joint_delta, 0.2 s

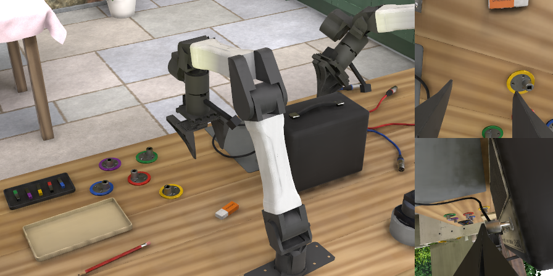R joints 23 14 91 50 44 -54, 397 -54 145, -1 78 -63, -100 2 4, 0. L joints 1 23 78 78 90 1, 397 294 116, 2 0 -100, 0 100 0, 75. Camera -696 940 924, 73 -43 -52, -52 -85 -2

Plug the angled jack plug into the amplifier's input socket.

R505491511506495507500
